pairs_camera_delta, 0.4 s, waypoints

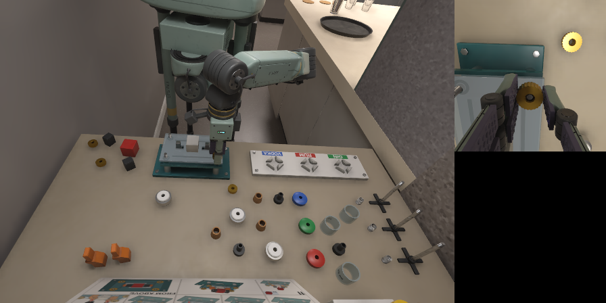R -27 7 644, -9 68 73, 5 73 -68, 26. Base. Camera 571, 9 -68 -73

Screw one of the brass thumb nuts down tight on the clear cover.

position x=+0 y=+0 z=+0 rotation rx=-4.8 ry=+34.3 rz=+36.4 grip=-6 | base forward=+0 left=+0 turn_left=+0.0
